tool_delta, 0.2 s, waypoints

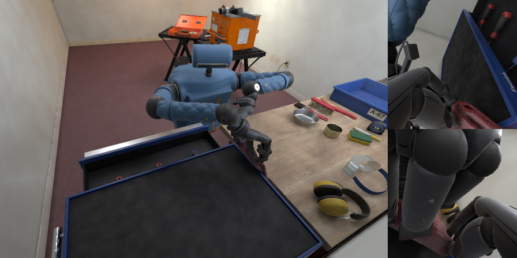R 258 526 472, 20 90 -38, 98 -15 15, 3, tips 15 36 124, 24 56 125, 6 53 126, -14 43 56. L 208 523 569, 22 82 -52, 76 19 63, 3, tips 14 -35 125, 24 -55 126, 6 -54 125, -14 -42 56. Camera 715, 2 64 77, 100 -3 0

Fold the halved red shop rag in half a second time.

R492453513500500500497t504524491i499489496m500489494r500500500 L524458513500500500497t504474490i499513495m500511493r500500500
